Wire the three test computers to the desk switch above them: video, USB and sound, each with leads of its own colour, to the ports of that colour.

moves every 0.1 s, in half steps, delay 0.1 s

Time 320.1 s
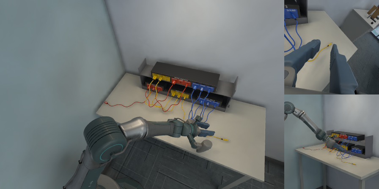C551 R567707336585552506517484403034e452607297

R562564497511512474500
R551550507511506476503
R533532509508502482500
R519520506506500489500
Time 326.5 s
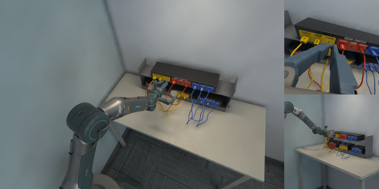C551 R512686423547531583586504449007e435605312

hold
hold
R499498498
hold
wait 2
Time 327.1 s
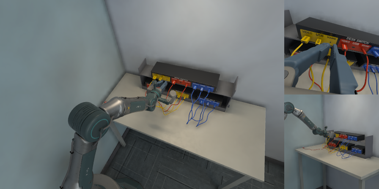C551 R512687424547530583586504450007e435605313

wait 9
R502496509500500497500
R508498519500498497500
R511500524499498498500
R512500523499498498500
R508496519
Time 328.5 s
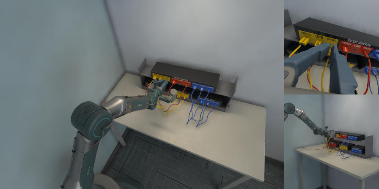C551 R513687427546530583587503451007e437607315

R506496515
R505496511
R504496512
hold
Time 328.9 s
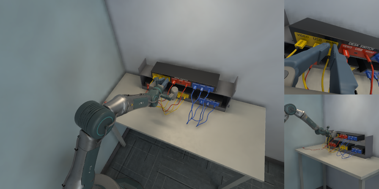C551 R515687431546530583587502451007e438609317

hold
hold
R498496501500498500510
R497496499500498500506
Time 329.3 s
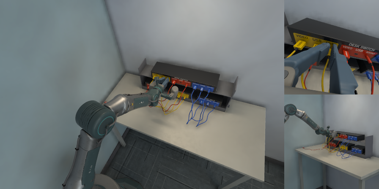C551 R516687431546530583587502451007e438610317

R497500495
R495504489
R494502492
hold
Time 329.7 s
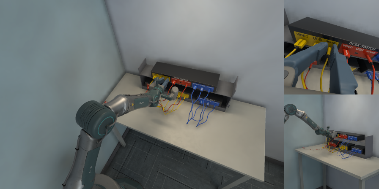C551 R515688430546531584587502452013e438610317

hold
R497498499500500500487
hold
hold
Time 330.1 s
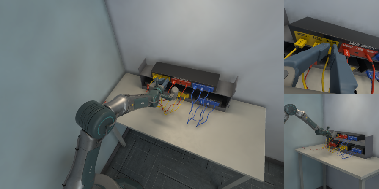C551 R515688431546531584587502451008e438610317

hold
hold
R497496499497500502500
R497496499495500503500
R499496506
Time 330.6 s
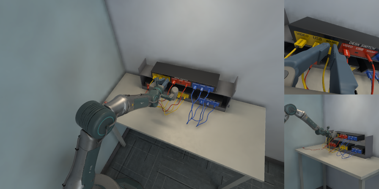C551 R515688431546531583587502451008e438609317

R502496511
R504494517
R506494520
R506494523503500498500
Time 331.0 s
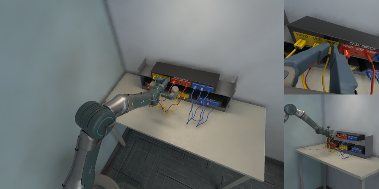C551 R516688431545534582587503451007e438610317

R505494521
R506494523
R505494521
R501496512
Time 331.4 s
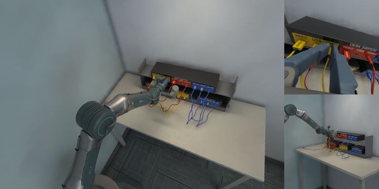C551 R516688432545534582587502451008e439611318

R497498502502500499500
R496498498
R495498496
hold
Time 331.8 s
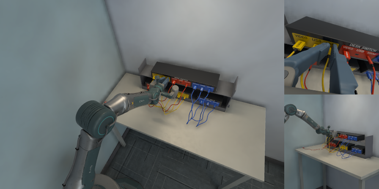C551 R516688432546534582587502451007e438610318

hold
R494498499500498500510
R496498501500498500507
R496498501500500500500
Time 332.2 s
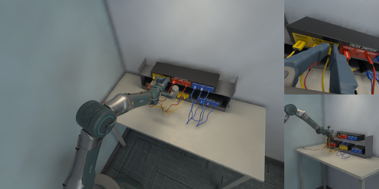C551 R516688432545533583587502451009e438610317

R497496499
R494484492502500499500
R490470482502498496500
R469446472503494493500
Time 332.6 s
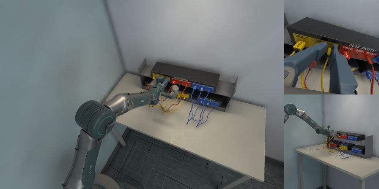C551 R516686431546533583587502451015e438609317

R446430471505488490505
R414434484505478488500
R394452499504470487509
R381476508501466487500
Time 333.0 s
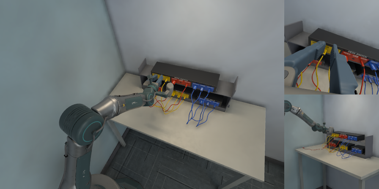C551 R503674427538527588592496461023e431602309

R375494508499462488504
R374510507499462490500
R375522507498460494503
R376532506497460495500
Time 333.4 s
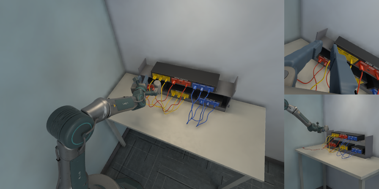C551 R478674429517525595598488485030e425598305

R379538504497460497504
R380546503496458498500
R382552503496458500504
R386556504495458501500
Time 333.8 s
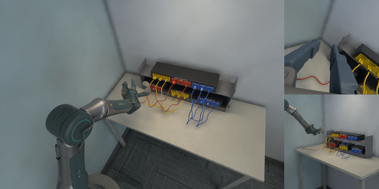C551 R454682430491527596598486513038e424598308

R390558502493458503504
R394562501494458505500
R399568500493458505503
R405574500493458505500
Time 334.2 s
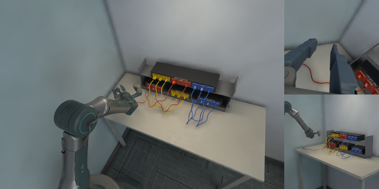C551 R432695431464531588591489541045e425603315

R411578499492458506504
R415582498493458507500
R422580497493460507500
R436570496494466505500
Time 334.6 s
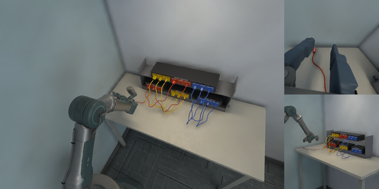C551 R413711431439533572575495566050e427613328

R448556496496472504503
R465538496497482503500
R477522498498488501500
R490506498
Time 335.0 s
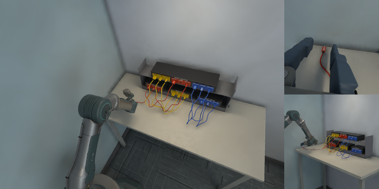C551 R404722431427534559562500578053e429624339

hold
hold
R499498498
R499498498
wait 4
R502498499
hold
hold
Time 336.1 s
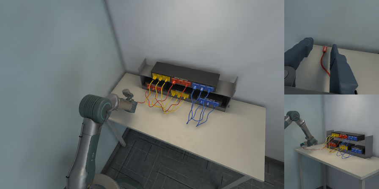C551 R403723431426534558561500579053e429625340

hold
R493502501500500500493
R482508506500500500478
R469516512
R461522515500500500473
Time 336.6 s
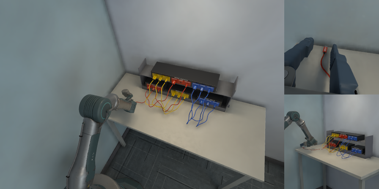C551 R401725432425534558561500579045e428626341

R464526513
R472524510500500497500
R484518502
R492516499
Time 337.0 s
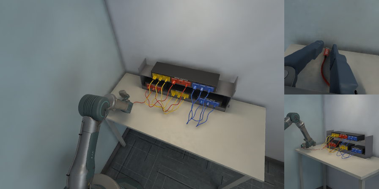C551 R394730435426534557561499579025e425629345

R499514498
R499510498
R499504498
hold
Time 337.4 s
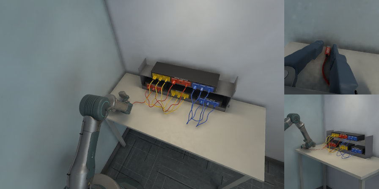C551 R393733435426534558561499579025e424631346

hold
R499502498500500500475
hold
hold
hold
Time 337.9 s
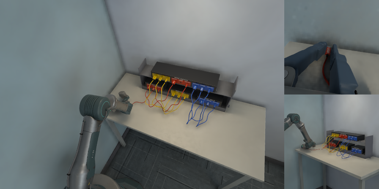C551 R393733435426534558561499579014e424632346

hold
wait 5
R500488497
R507470492502502499500
R523450475500510500500
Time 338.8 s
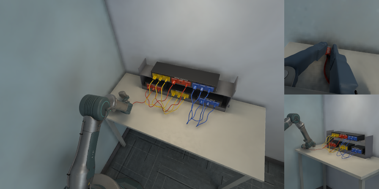C551 R394732435426534558561499579014e424631346

R542442456497518500500
R560458434490526500500
R573480422483532502500
R580492416482534505500
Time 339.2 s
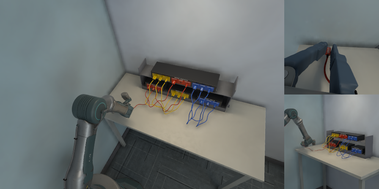C551 R403723425435537567572502569014e425619336

R579494414483534503500
R581496414483534502500
R584494416484536502500
R590494424487538500500
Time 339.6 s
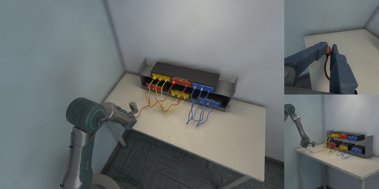C551 R420722407452544576587511548014e429609322

R597492434488538497500
R607492449490538497500
R613490463494538498500
R619488479496536496500
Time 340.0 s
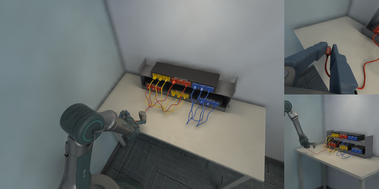C551 R441720394474550583597513522014e432602310

R622486493500534492500
R623482501501532492500
R619478503501530492500
R616464506502530489500
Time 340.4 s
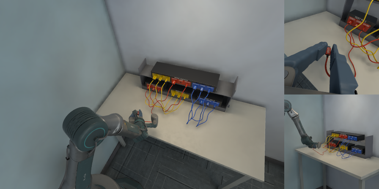C551 R466718392496551586600509499014e436601304

R610448509506528489500
R595428512510526488500
R580412518511522485500
R568400522511520485500
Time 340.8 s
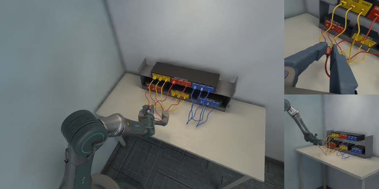C551 R487706394516546587598503481014e436600300

R564398526511518487500
R570406529512518489500
R580416533514518489500
R590430534512518491500
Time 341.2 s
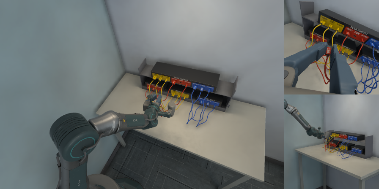C551 R502687400530538587595496469014e431596296

R595444537511518493500
R598472538508518498500
R595500539506518500500
R579526532503516503500
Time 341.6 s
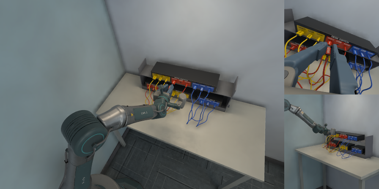C551 R522678408542531585590496457014e436600300

R557540522500512504500
R533534512500508504500
R519522507499506503500
R508510502
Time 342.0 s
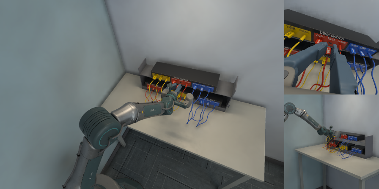C551 R533686412547532582587499450014e444607307

hold
hold
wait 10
R495496498
hold
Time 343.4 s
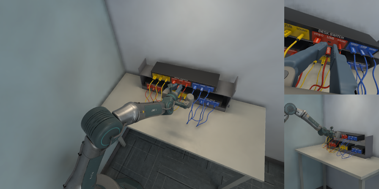C551 R534687412548533581586499450014e445608308

R496496500
hold
hold
hold
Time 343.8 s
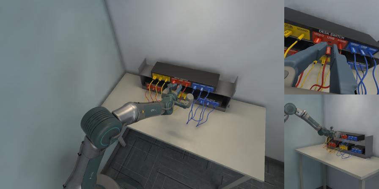C551 R534687412548533581586499450014e445608308

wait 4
R501496506
R506498515498502501500
R509498520
R510498522497502499500
R510496517
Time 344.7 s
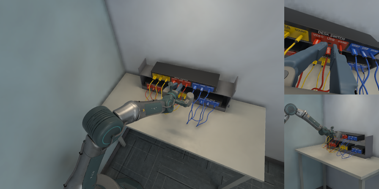C551 R535687415548534581586499449014e446609310

R508496514
R504496512
R503496510
hold
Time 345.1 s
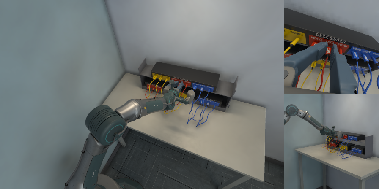C551 R537687418549534580586498449014e447611312

hold
hold
R502496512502500499500
R504496520504500498500
R506496524
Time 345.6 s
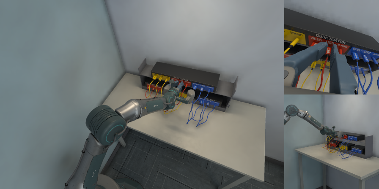C551 R538687419549535580586498449014e447612312

R504496525504500498500
hold
hold
R500494509
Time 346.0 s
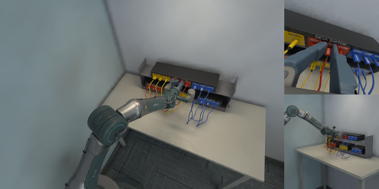C551 R538687421549534580586498449014e448613314

R496496497500500500500
R494496492
R493496490
hold
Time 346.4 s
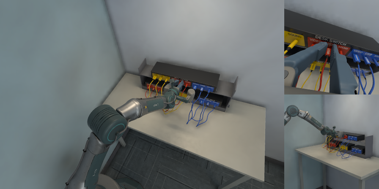C551 R538687421549533580586498448014e448613313

hold
R494496494498500501510
R496496497498500501506
hold
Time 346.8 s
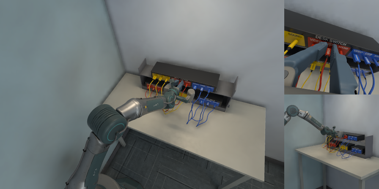C551 R538687421549534580586497448014e448612313

R496494497
R494486494
R491472482503500501500
R479448466503498501500
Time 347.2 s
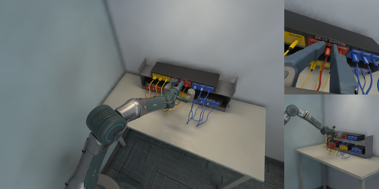C551 R538685419549534580586498448020e447612312

R466428455500496504506
R451420445497490511500
R437426439491488517511
R428434436485490518500
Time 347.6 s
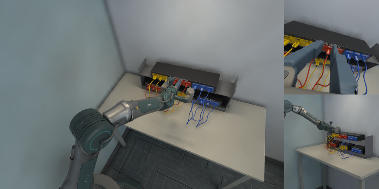C551 R530671410544536582588502452030e440603303

R421440437479492516505
R413450442476496514500
R414462451473500510503
R425488474474502507500
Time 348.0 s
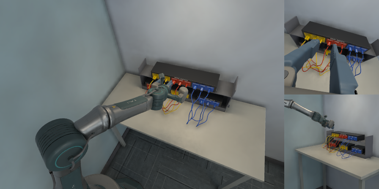C551 R514660398536552578589505455038e426593289

R443512495474502504500
R467522510481500504500
R484516512489500501500
hold
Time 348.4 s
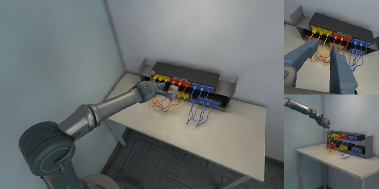C551 R504661397536563569589501454039e418590286

R496502500
hold
hold
hold
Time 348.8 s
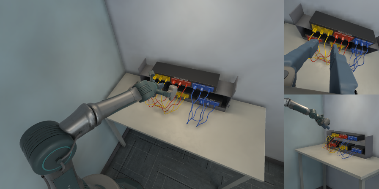C551 R504662398536564568589500454039e419590287

hold
hold
hold
hold
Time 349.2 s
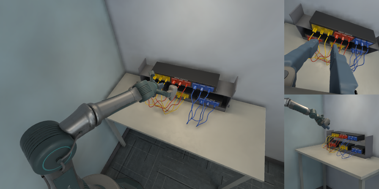C551 R504662398536564568589500454039e419590287

hold
hold
hold
hold
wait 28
done
